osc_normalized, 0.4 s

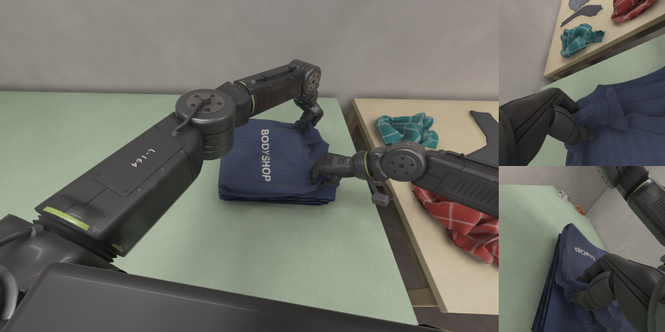R 426 -126 888, 6 19 -98, 27 94 20, 3, tips 13 27 105, 18 43 106, 4 42 107, -10 38 102, -24 40 92. L 625 -102 886, -13 18 -97, -57 79 22, 6, tips 12 -24 105, 18 -42 105, 2 -42 107, -12 -41 103, -23 -40 92. Base. Head 9 54. Camera 126 9 1349, 57 9 -81, 15 -99 0

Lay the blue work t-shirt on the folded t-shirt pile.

[-0.010, -0.017, -0.036, 0.037, -0.012, -0.011, 1.00, 0.000, 0.000, 0.000, 0.000, 0.000, 0.000, 0.000, 0.000, 0.000, 0.000, 0.000, 0.000, 0.000, 0.000, 0.000, -0.014, -0.009, -0.037, 0.030, 0.023, -0.012, 1.00, 0.000, 0.000, 0.000, 0.000, 0.000, 0.000, 0.000, 0.000, 0.000, 0.000, 0.000, 0.000, 0.000, 0.000, 0.000, 0.000, 0.000, 0.000, 0.000, 0.000]
